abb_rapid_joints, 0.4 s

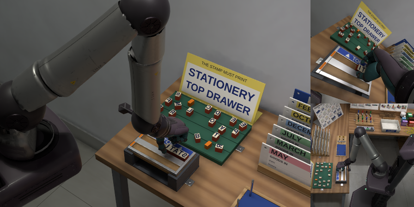R joints 31 54 11 126 -28 -32 -12, 441 -53 68, 1 1 -100, 97 23 1, 18, tips 15 24 124, 15 70 125, 7 43 72, -10 40 64, -22 40 57. Torso joints 817. Base. Camera -167 -778 1087, 46 59 -67, 77 -63 -3
MoveAbsJ [30.7,54.2,11.3,125.6,-27.5,-32.2,-12.1], vmax, fine, tool0;
g_MoveTo 17.9;
Set_thumb [15.1,23.7,124.3];
Set_index [15.0,70.1,125.3];
Set_middle [6.6,43.1,72.3];
Set_ring [-10.0,40.2,64.4];
Set_little [-21.6,39.7,56.6];
Set_torso [817.3];
Set_base [0.0,0.0,0.0];

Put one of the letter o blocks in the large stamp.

MoveAbsJ [30.7,50.8,13.2,124.4,-27.8,-27.6,-9.8], vmax, fine, tool0;
g_MoveTo 17.4;
Set_thumb [14.9,23.9,124.3];
Set_index [14.8,70.1,125.8];
Set_middle [6.6,42.8,73.7];
Set_ring [-10.0,40.1,64.9];
Set_little [-21.6,39.7,59.6];
Set_base [0.0,0.1,0.0];
